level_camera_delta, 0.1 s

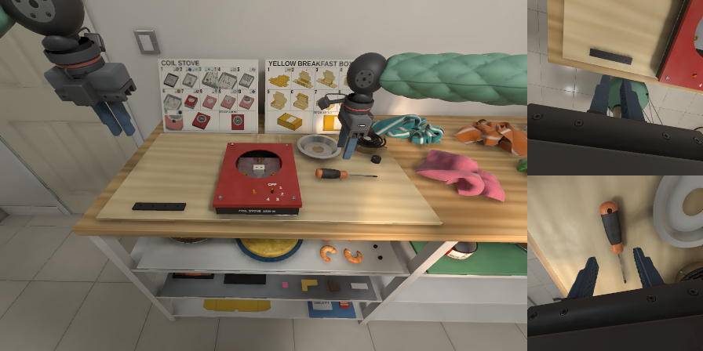R 240 352 522, 0 100 0, 1 0 100, 52. L -291 211 388, 0 99 14, 100 0 -2, 17. Base. Camera 475, 0 66 75, 100 0 0

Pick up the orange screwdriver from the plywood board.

R497530500500500500500 L500500500 B500500500
